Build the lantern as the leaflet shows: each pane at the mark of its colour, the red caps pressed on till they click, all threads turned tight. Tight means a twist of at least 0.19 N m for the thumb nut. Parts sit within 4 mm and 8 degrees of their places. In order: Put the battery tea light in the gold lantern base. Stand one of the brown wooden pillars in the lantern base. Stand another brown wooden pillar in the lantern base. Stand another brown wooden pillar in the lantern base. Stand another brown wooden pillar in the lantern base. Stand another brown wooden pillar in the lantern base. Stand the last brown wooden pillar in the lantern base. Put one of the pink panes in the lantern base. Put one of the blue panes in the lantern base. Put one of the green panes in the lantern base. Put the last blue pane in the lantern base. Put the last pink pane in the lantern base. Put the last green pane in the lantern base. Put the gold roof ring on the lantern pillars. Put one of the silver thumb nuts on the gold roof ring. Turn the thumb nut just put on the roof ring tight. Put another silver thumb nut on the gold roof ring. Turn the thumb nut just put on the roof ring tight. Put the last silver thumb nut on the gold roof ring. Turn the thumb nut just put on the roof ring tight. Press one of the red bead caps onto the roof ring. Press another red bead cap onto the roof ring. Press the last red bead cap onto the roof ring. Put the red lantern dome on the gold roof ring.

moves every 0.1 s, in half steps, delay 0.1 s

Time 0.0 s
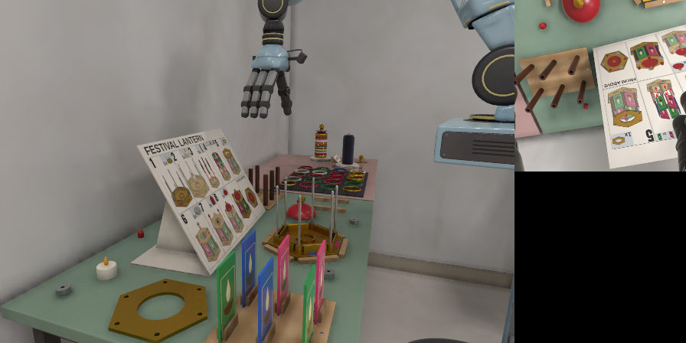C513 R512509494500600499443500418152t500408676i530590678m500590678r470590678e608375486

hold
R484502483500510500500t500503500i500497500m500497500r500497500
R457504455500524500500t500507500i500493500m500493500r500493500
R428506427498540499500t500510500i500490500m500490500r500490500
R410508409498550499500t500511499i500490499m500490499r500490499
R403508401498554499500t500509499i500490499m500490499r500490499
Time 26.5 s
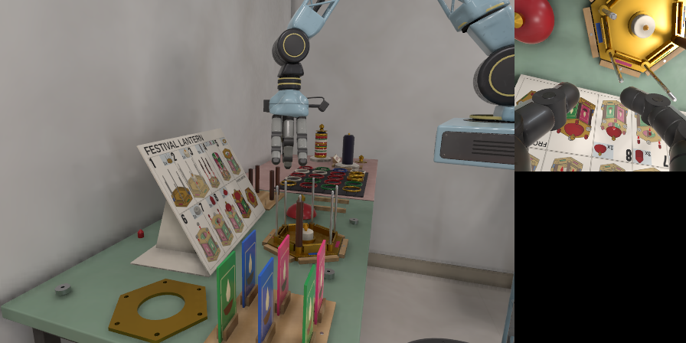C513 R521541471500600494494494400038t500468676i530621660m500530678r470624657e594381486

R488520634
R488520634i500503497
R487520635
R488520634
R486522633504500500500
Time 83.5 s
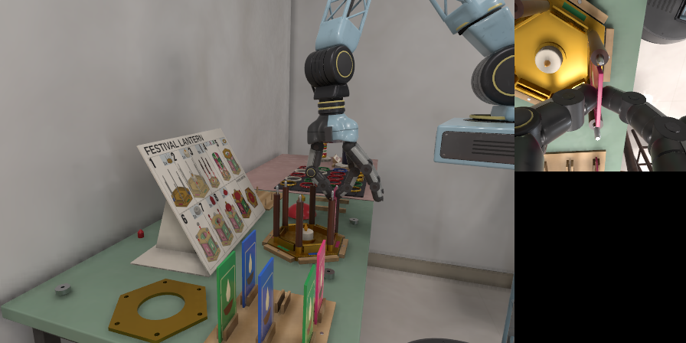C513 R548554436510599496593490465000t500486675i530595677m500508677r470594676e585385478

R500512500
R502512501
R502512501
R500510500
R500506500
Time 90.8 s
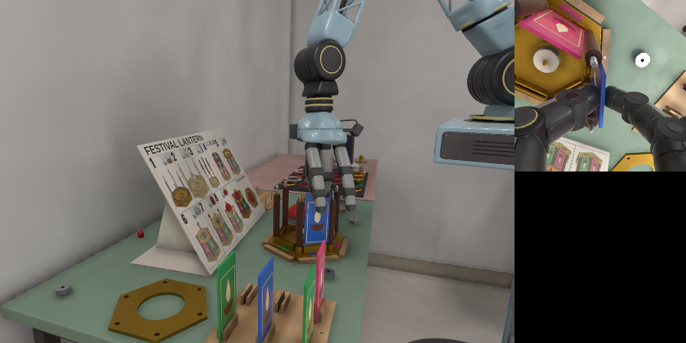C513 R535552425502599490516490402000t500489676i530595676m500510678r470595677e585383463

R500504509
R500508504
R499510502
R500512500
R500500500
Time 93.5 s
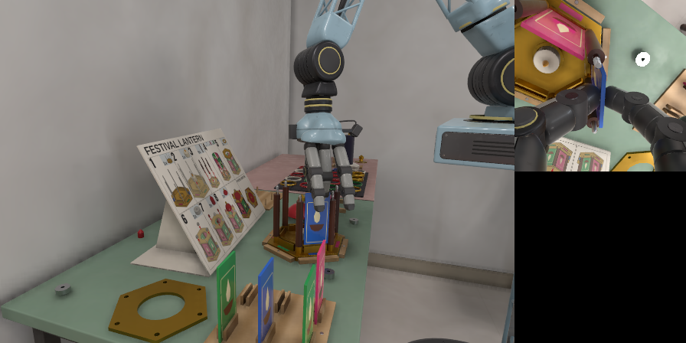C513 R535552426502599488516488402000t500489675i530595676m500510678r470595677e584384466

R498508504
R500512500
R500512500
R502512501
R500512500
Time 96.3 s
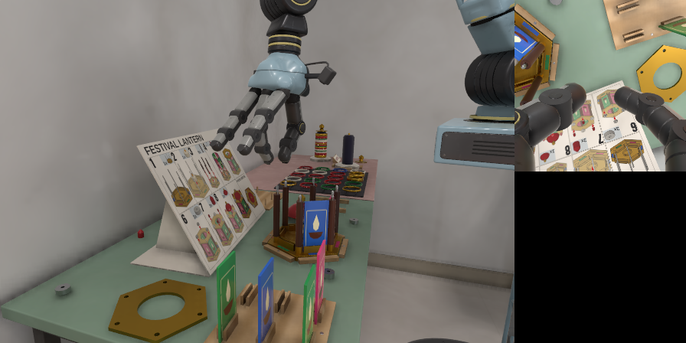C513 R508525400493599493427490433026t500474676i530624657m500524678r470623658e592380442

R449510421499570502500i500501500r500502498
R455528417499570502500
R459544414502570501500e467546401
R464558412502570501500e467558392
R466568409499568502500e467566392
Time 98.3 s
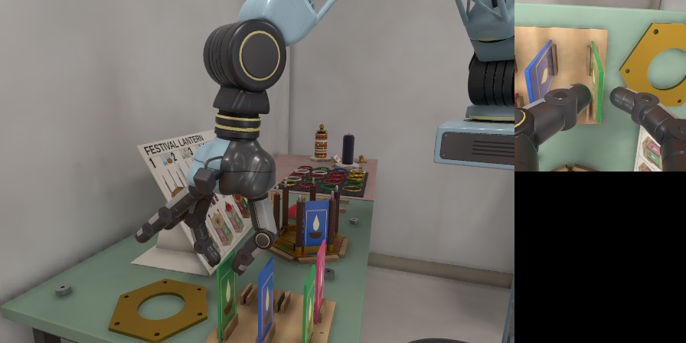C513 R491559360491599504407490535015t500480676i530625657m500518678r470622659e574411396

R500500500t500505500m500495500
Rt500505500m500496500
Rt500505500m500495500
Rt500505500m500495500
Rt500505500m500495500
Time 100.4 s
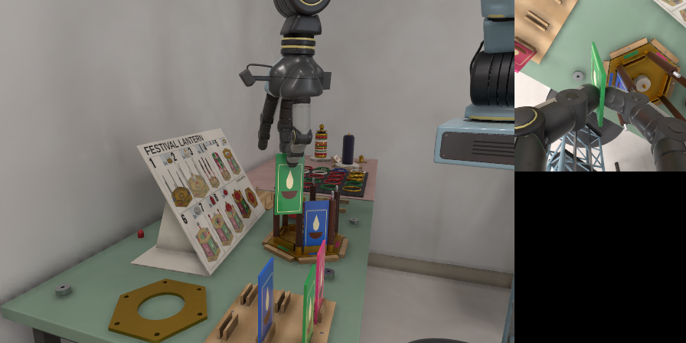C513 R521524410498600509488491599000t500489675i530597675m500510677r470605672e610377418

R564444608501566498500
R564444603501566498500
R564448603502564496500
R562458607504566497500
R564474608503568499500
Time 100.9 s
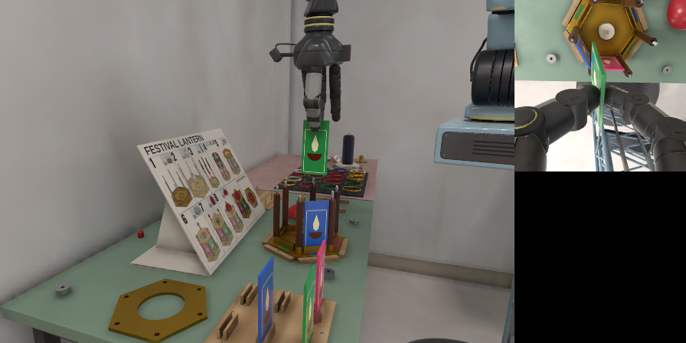C513 R537510436504600508544491589000t500489675i530595676m500510677r470601674e626368436

R559518596501560498500
R548566580501548498500
R526608548504530497500
R512624521504514497500
R504628506503504499500
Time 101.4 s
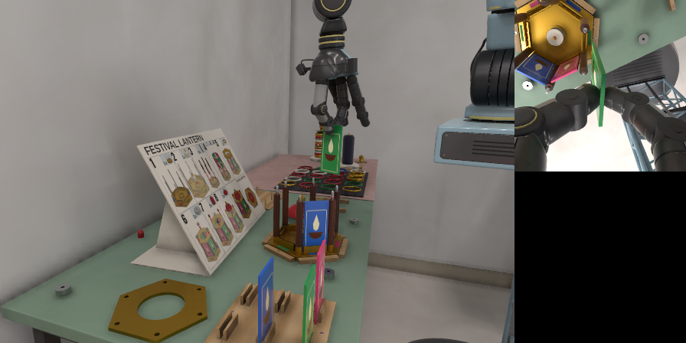C513 R548523455508600506576490564000t500489675i530595676m500510677r470601674e617371433

R501624503
R499600502
R502572501
R500538500
hold
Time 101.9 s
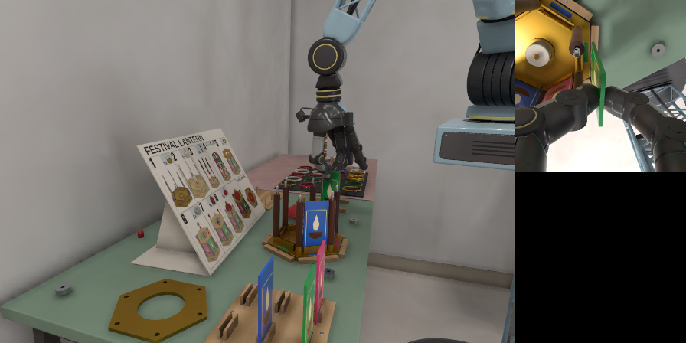C513 R549549456509599507577489563000t500489675i530595676m500510677r470601675e596381426

hold
hold
hold
R498500499
R497504496
R494506495
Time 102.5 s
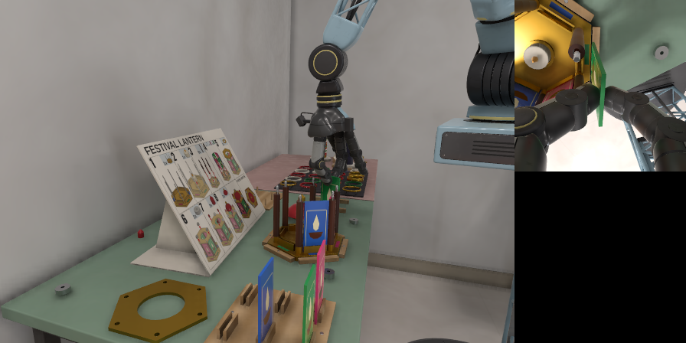C513 R548550456508599507577490563000t500489675i530595676m500510677r470601675e596381426

R492508494
R490506493498500499500
R492506494
R492504494
R493502492
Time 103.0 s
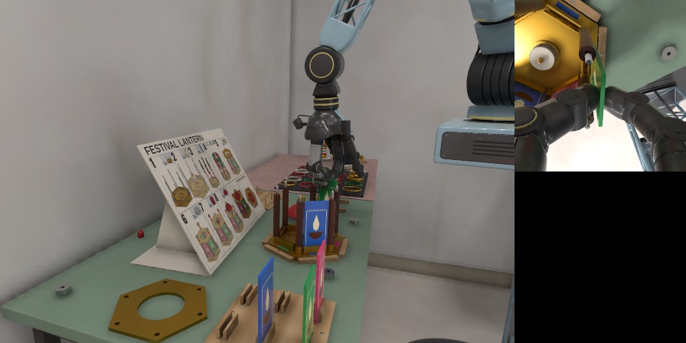C513 R546551454509599506577490563000t500489675i530595676m500510677r470601675e593383425

R491500491
R490502493
R493506497
R496508498
R500510500
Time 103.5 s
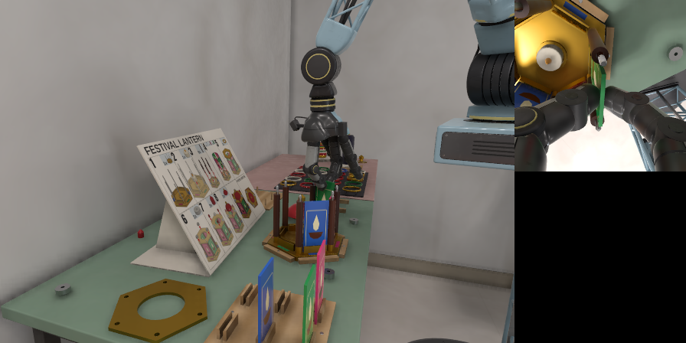C513 R544553453509599506577490563000t500489675i530595676m500510677r470601675e592384424

R502512501
R502512501
R502512501
R500512500
R500512500
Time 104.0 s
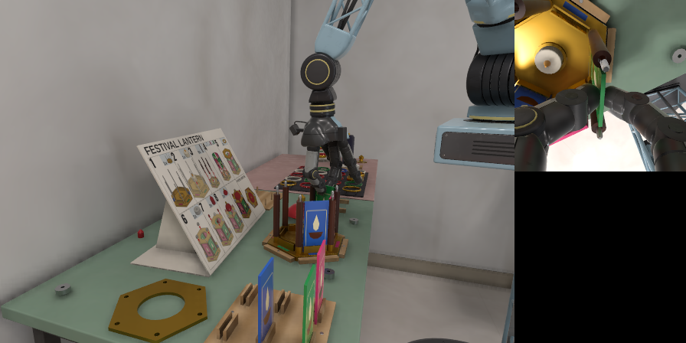C513 R545556453509599506577490563000t500489675i530595676m500510677r470601675e589386424

R500508500
R500504500
hold
hold
hold
R502500501t500507497m500489496r500504498
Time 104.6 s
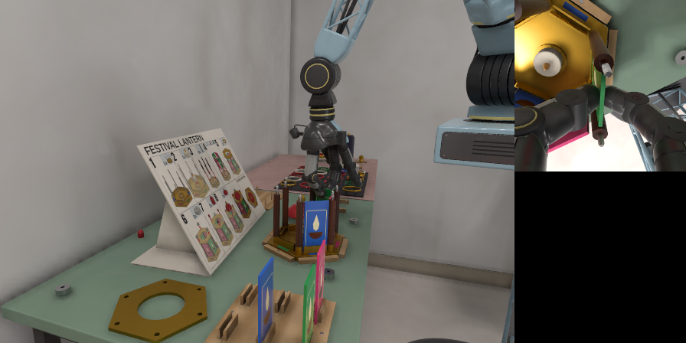C513 R544557453509599506577490563000t500489675i530595676m500510677r470601675e588386424

R502502501t500501500m500499500r500501500
Rt500499500m500501500
R502500501
R502498501t500499500m500500499
R500492500500498500500t500498500
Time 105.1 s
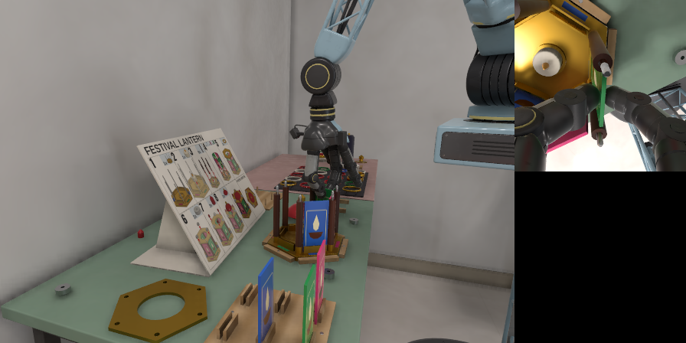C513 R545557453509599506577490563002t500487675i530595676m500513678r470600675e588386424

R495466491500494500500t500494500i500505497m500504500r500506497
R490440475500484500500t500489500i500516492m500509500r500509495
R477428441500464500500t500488500i500517491m500511500r500513491
R464434408501446498500i500520487m500508500r500516488
R453442389503434499500i500514490r500511492
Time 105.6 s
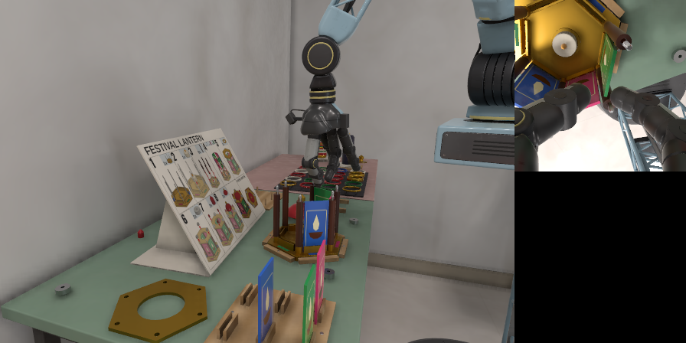C513 R540544442507599507561490579023t500476676i530613667m500523678r470610669e600380422

R453448385500430500500t500498500i500511491r500510492
R455452384500428500500i500506495r500506495
R453458383500428500500i500503497r500505496
R452470382500428500500i500502498r500506495
R452482382498430499500r500505496
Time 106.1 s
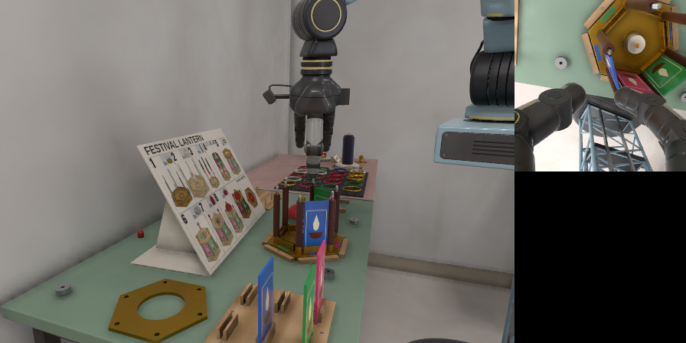C513 R528533413501599511502489599027t500474676i530624658m500524678r470618663e606379417

R453496385498430499500r500505496
R453506385497430501500r500505496
R454520386497428501500r500504496
R453528385497428501500
R453540385497430501500
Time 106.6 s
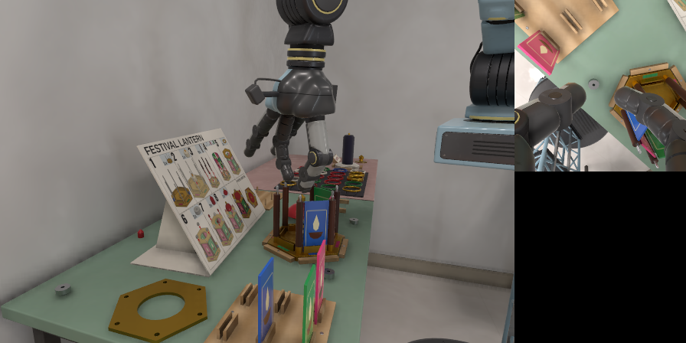C513 R517535383495599509443490581027t500474676i530625657m500524678r470624658e598386409

R454546386497430501500
R456552391497434501500
R458552401497438501500
R468552427497456501500
R480544458497474501500
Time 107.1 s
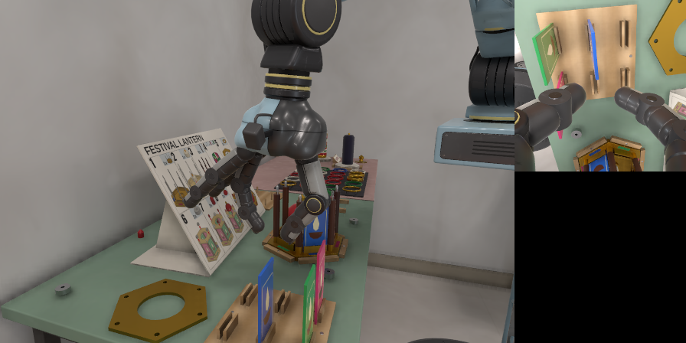C513 R506547357492600505409491540027t500474676i530625657m500524678r470624657e584400400

R492526483496488503500
R499510497
hold
hold
hold
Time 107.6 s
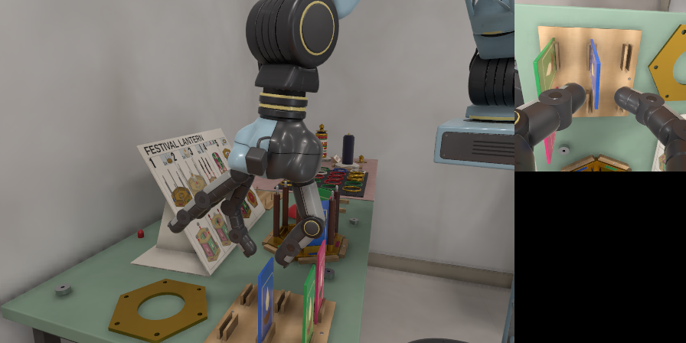C513 R505551355491599504407490535027t500474676i530625657m500524678r470624657e582402399

R501518503t500503500m500497500
R500534504t500505500m500496500
R500542504
R499532502t500504500m500496500
R502516501500500500500t500504500m500496500
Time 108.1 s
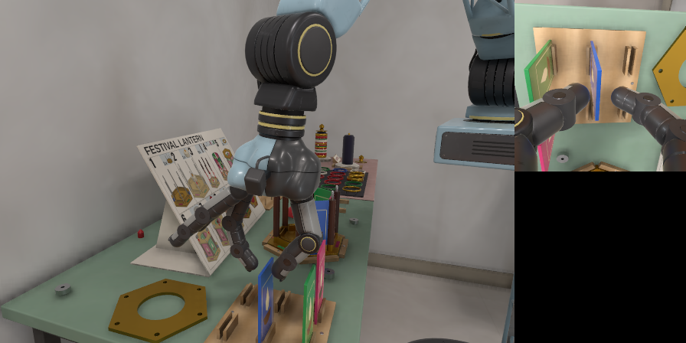C513 R505558355491600504407490535018t500479676i530625657m500520678r470624657e580406397

R502506501t500504500m500496500
Rt500504500m500496500
Rt500504500m500496500
Rt500504500m500496500
Rt500504500m500496500
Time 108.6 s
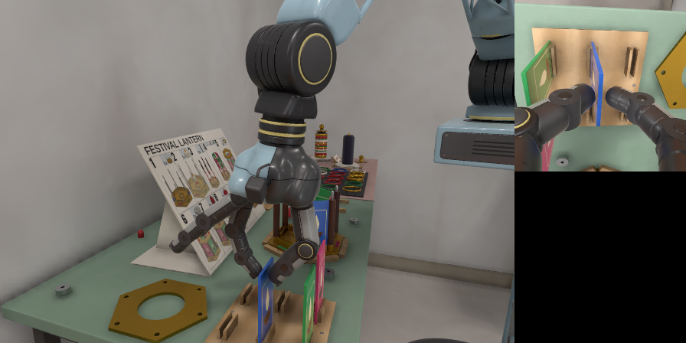C513 R505559355491600504407490535007t500484676i530625657m500514678r470624657e579406397

Rt500504500m500496500
Rt500504500m500496500
Rt500502500m500499500
R501482507500502500500t500504498i500498502m500493497r500498502
R504452520500506500500t500508496i500493506m500485493r500493506
R510426549500514500500t500512494i500493506m500480490r500493506
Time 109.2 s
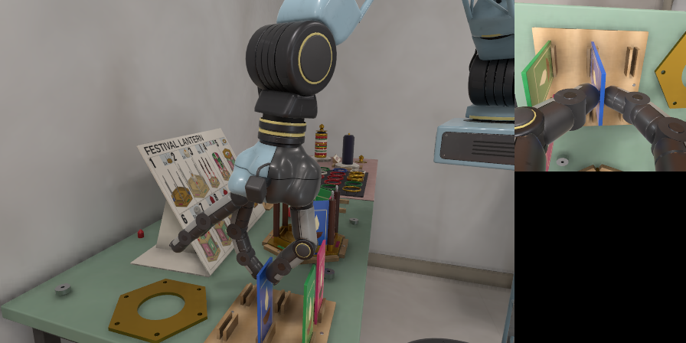C513 R505557356491600504407490536000t500487676i530624658m500511678r470624658e581404398

R518420584500522500500i500492506r500492506
R523428610500530500500t500512495i500492506r500492506
R528434619501534498500i500492506r500492506
R529434622501534498500i500492505r500492505
R527436621501534498500i500492505r500492505
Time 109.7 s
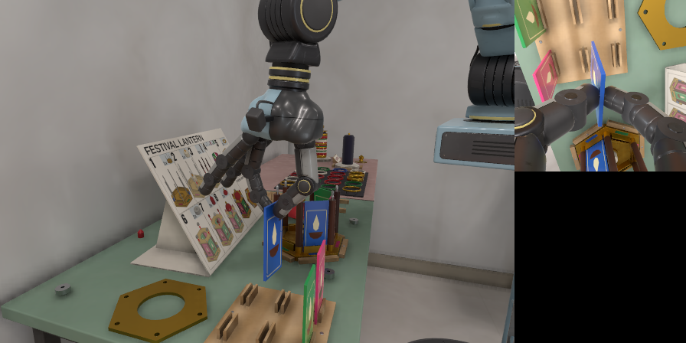C513 R510538379492600505418490556000t500488675i530612667m500510677r470612667e593387413

R526436623501534498500i500492505r500492505
R527438621501534498500i500492505r500492505
R529436622503534499500i500492505r500492504
R528436624503534499500
R526436623501534498500i500497501r500496502
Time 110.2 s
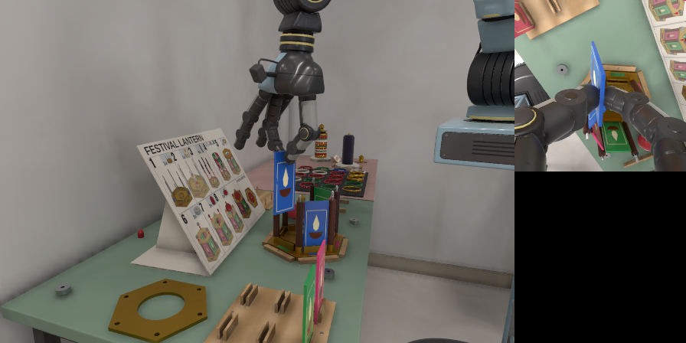C513 R517522410493599507438490578000t500488675i530600675m500510677r470599674e607375429

R526438623501534498500r500496501
R526438623501534498500
R526438623503534499500i500497501r500498501
R525448625503534499500
R528468628503534499500
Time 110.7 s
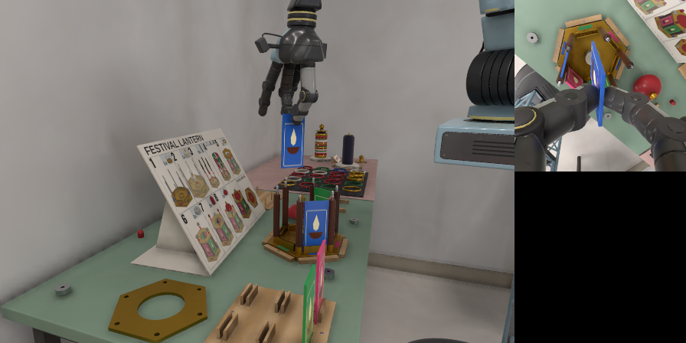C513 R523507441496600509463490593000t500488675i530596676m500510677r470595676e620368443

R525512616501532498500
R518566588501524498500
R509612551503514499500e422526474
R503632521503506499500
R502636505
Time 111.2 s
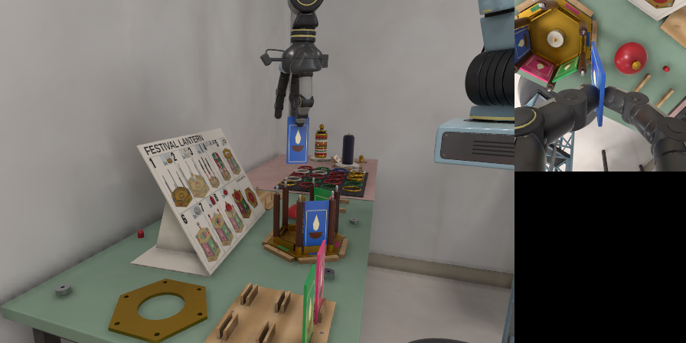C513 R528519463499600509483490598000t500488675i530595676m500510677r470595676e609371443

R501634503
R500618500
R501590498
R501556498
R501526498
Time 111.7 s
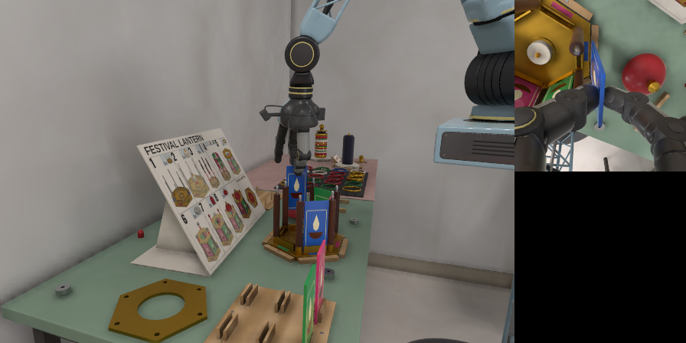C513 R528548464499599510484490598000t500488675i530595676m500510677r470595676e588382439

hold
hold
hold
hold
R501502498
R503504495
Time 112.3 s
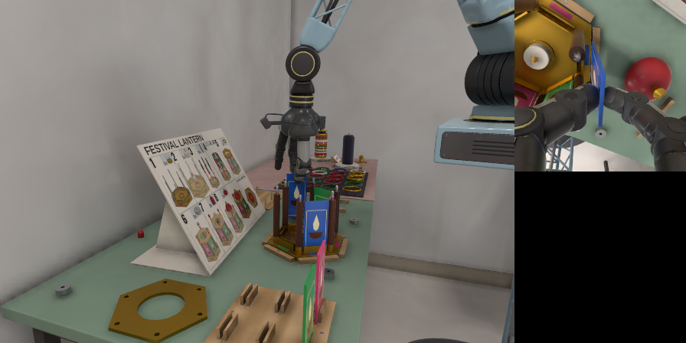C513 R528550463499599510484490598000t500488675i530595676m500510677r470595676e588382439

R502506490
R502506490
R502506490501500498500
R503504488
R501502487
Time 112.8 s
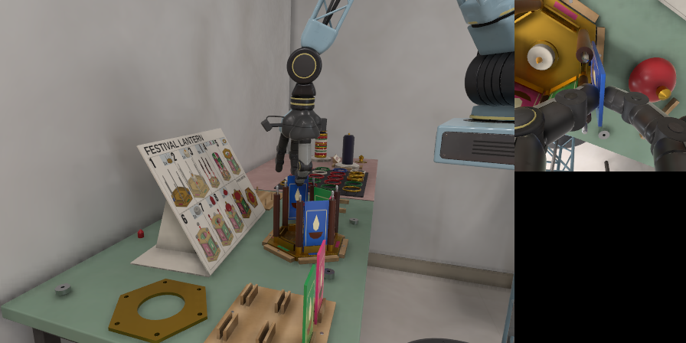C513 R529551461499599510484490598000t500488675i530595676m500510677r470595676e587383437

R503502488
R502502490
R502506492
R500508496
R500512500
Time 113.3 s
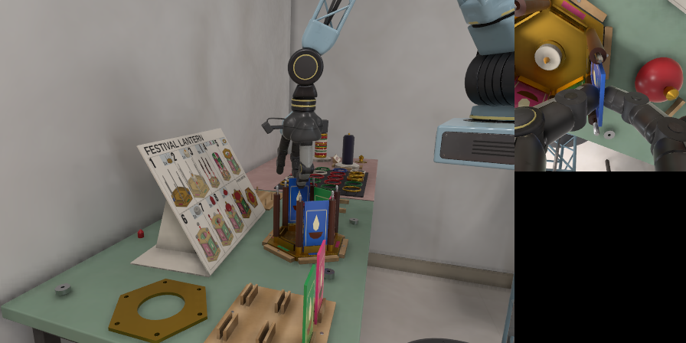C513 R529552458500599510484490598000t500488675i530595676m500510677r470595676e586384436

R499512502
R500512500
R500512500
R502512501
R502512501
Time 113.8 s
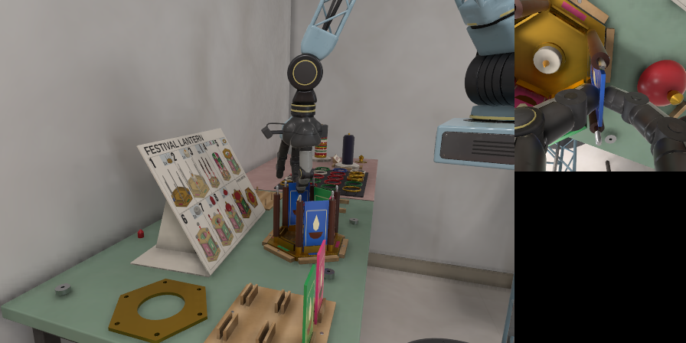C513 R529556459500599510484490598000t500488675i530595676m500510677r470595676e584386436

R500508500
hold
R500500500
hold
hold
Rt500506497m500491496
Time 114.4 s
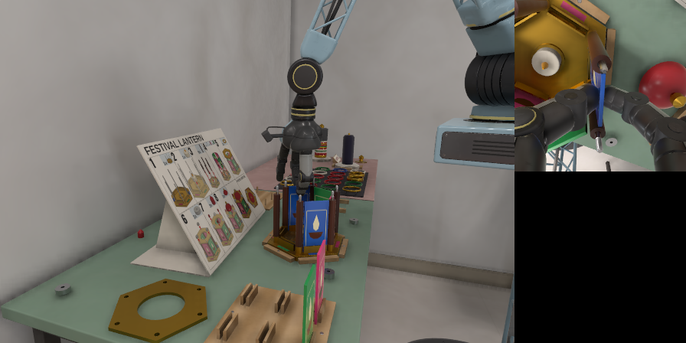C513 R529557458500599510484490598000t500488675i530595676m500510677r470595676e583386436

R499502502t500501500m500499500
Rt500499500m500501500
R501500503t500499500
R502498501t500499500m500500499
R501492498t500498500m500500499
R500464487500496500500t500494500i500502499m500504500r500502499
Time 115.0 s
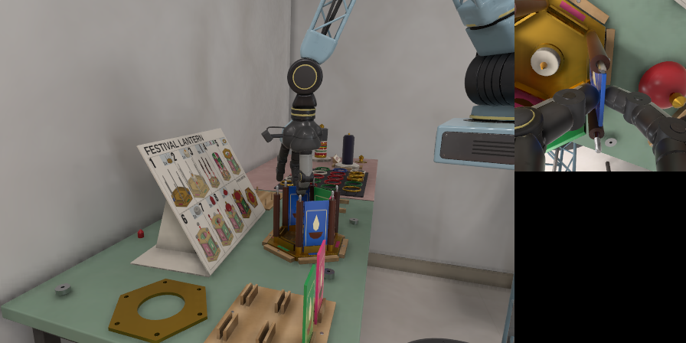C513 R529557459500599510484490598003t500487675i530595676m500512677r470595676e583386436

R500436467500490500500t500489500i500515492m500510500r500516492
R498426428500476500500t500489500i500520489m500511501r500520489
R497436395500464500500i500520488r500518489
R494446371500456500500i500515489r500511492
R497452366500456500500i500511491m500501500r500509492
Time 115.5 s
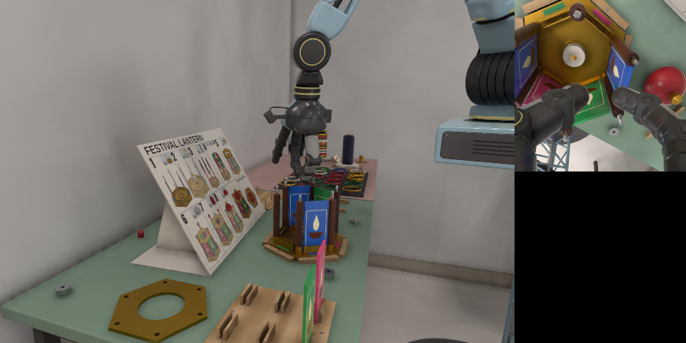C513 R529543442497599510465490593024t500475675i530615665m500523678r470614666e599378431

R499462365500454500500r500509493
R497476361498454499500
R497494361498452499500i500502498
R497508361498452499500
R498524364498452499500r500501499
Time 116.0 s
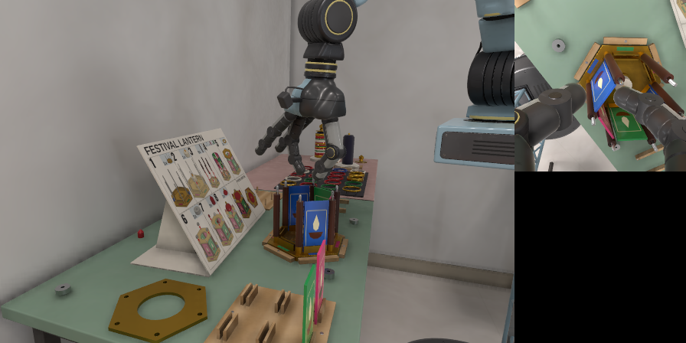C513 R528536408493599508431489571026t500474675i530624657m500523678r470624658e603378422

R496536363498454499500
R497546370498456499500
R497550379497460501500
R499550413497470501500
R498544448497482501500
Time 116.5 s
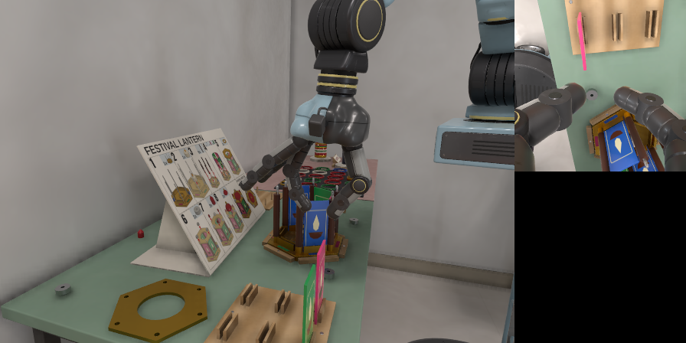C513 R528546375492600505409490540026t500474675i530624657m500523678r470625657e596388408

R499528479497492501500
hold
hold
hold
hold
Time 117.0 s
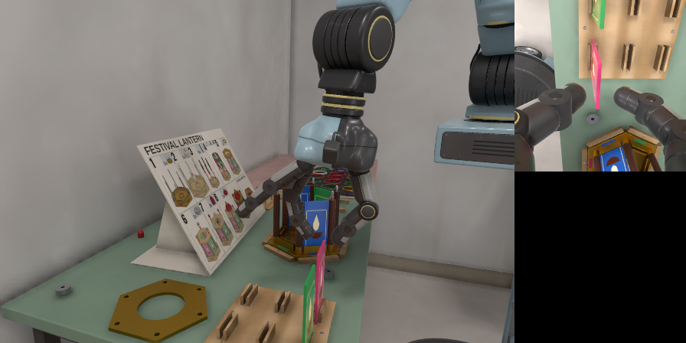C513 R528551370491600504407490535026t500474675i530624657m500523678r470625657e594390406

hold
R500518504t500501500m500499500
R500536504t500504500m500495500
R500542504
R499532502t500504500m500495500
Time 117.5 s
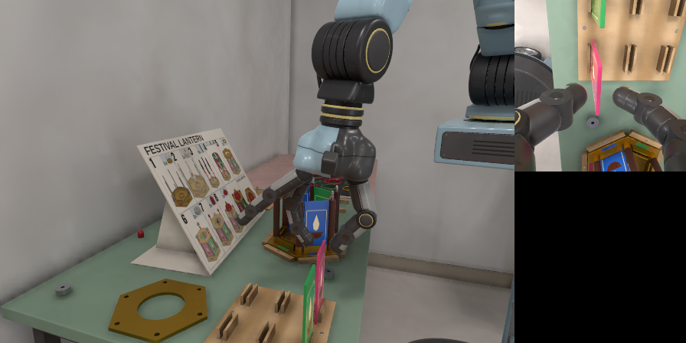C513 R528556371491600504407490535020t500477675i530624657m500520678r470625657e591393404

R501518503t500504500m500495500
Rt500504500m500495500
Rt500504500m500495500
Rt500504500m500495500
Rt500504500m500495500
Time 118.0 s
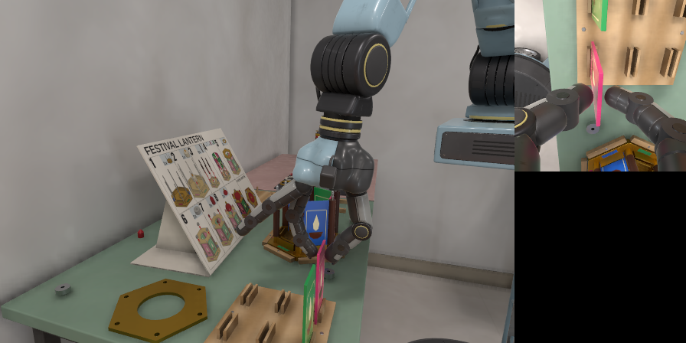C513 R528559371491600504407490535008t500482675i530624657m500513678r470625657e589394403

Rt500504500m500495500
Rt500504500m500495500
Rt500504500
Rt500502499i500499501m500495498r500499501
R495480502t500506497i500495504m500488494r500494505
R486448507t500511495i500493506m500481490r500493506
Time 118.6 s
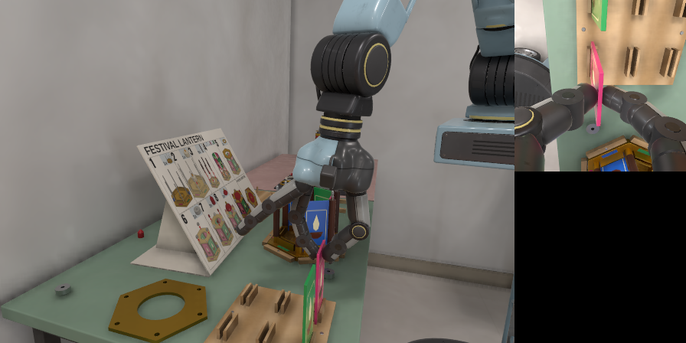C513 R528559371491600504407490535000t500485676i530624657m500509678r470624657e590393404

R461418517t500512495i500492506m500481490r500492506
R432406532t500512495i500492506m500481491r500492506
R407406542i500492506r500492506
R399408545i500492505r500492505
R399410545i500492505r500492505
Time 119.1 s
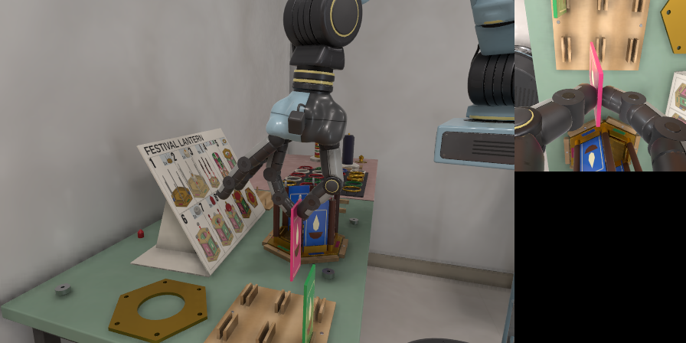C513 R513538378491600503407490535000t500486675i530612666m500508678r470612667e591387416

R399410545i500492505r500492505
R398412547i500492505r500492505
R399412550i500492504r500492505
R404418559502500501500i500492504r500493504
R411428575i500493503
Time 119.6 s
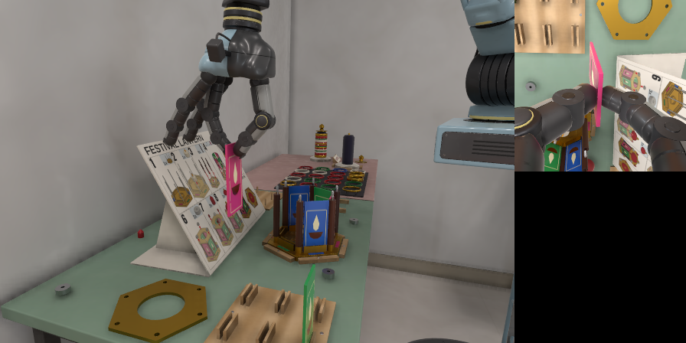C513 R487515389491600503407491535000t500486675i530600673m500508678r470600674e585387425

R440460595
R479500614
R522540617
R554566605e518482533
R570580590
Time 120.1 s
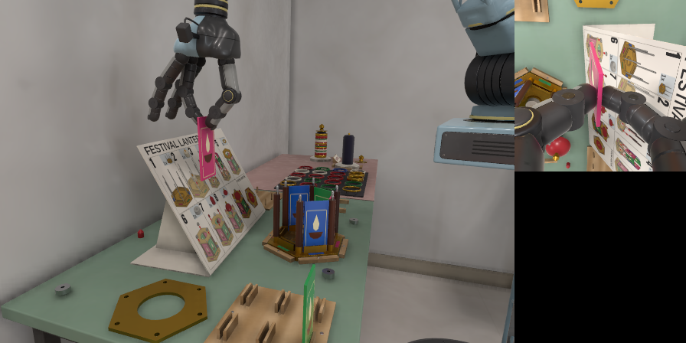C513 R479513415491600504407490535000t500486675i530595676m500508678r470597676e584386435

R578586583
R579586581
R579586581
R578586579
R578584579
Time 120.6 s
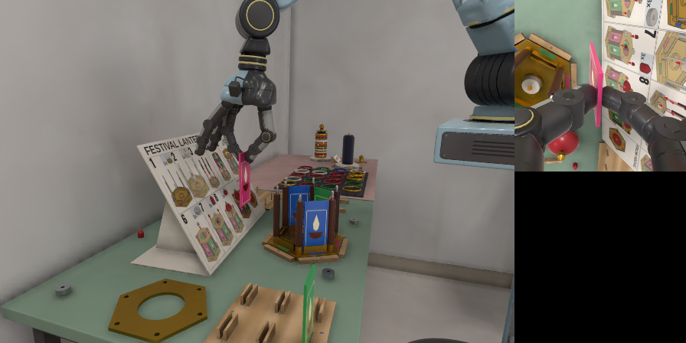C513 R498535436490599504407490535000t500486675i530595676m500508678r470597676e586383442

R567572569
R552554553
R534534531
R516516514
hold
